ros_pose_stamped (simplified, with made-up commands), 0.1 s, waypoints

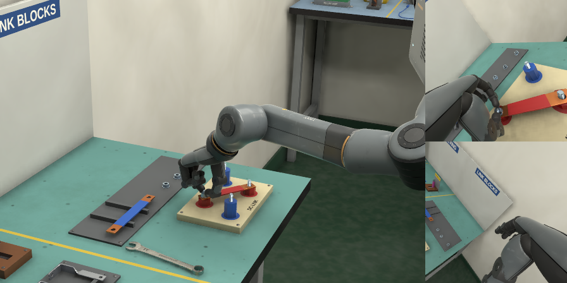R 494 -155 453, 0 0 -100, 100 0 0, 96, tips 17 -13 122, 29 106 124, 6 107 125, -18 107 121. L 572 184 39, 0 0 -100, -82 57 0, 3, tips 18 -33 108, 25 -58 110, 6 -45 64, -14 -42 57. Camera 445 1500 719, 8 -92 -39, -100 -9 2
right_pose: {position: {x: 0.4943, y: -0.1554, z: 0.4532}, orientation: {x: -0.707, y: -0.707, z: 0.000, w: 0.000}}
right_gripper: {position: 0.0960}
right_thumb: {thumb_x: 0.0168, thumb_y: -0.0127, thumb_z: 0.1219}
right_index: {index_x: 0.0291, index_y: 0.1059, index_z: 0.1235}
right_middle: {middle_x: 0.0056, middle_y: 0.1070, middle_z: 0.1246}
right_ring: {ring_x: -0.0180, ring_y: 0.1068, ring_z: 0.1211}
left_pose: {position: {x: 0.5716, y: 0.1844, z: 0.0389}, orientation: {x: -0.461, y: 0.887, z: -0.001, w: 0.001}}
left_gripper: {position: 0.0026}
left_thumb: {thumb_x: 0.0176, thumb_y: -0.0325, thumb_z: 0.1078}
left_index: {index_x: 0.0249, index_y: -0.0581, index_z: 0.1098}
left_middle: {middle_x: 0.0056, middle_y: -0.0453, middle_z: 0.0642}
left_ring: {ring_x: -0.0135, ring_y: -0.0424, ring_z: 0.0566}

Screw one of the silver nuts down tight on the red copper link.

right_pose: {position: {x: 0.4950, y: -0.1559, z: 0.4534}, orientation: {x: -0.707, y: -0.707, z: 0.000, w: 0.000}}
left_pose: {position: {x: 0.5716, y: 0.1844, z: 0.0384}, orientation: {x: -0.457, y: 0.890, z: 0.000, w: 0.000}}
left_gripper: {position: 0.0050}
left_thumb: {thumb_x: 0.0176, thumb_y: -0.0304, thumb_z: 0.1079}
left_index: {index_x: 0.0249, index_y: -0.0603, index_z: 0.1099}
left_middle: {middle_x: 0.0056, middle_y: -0.0445, middle_z: 0.0644}
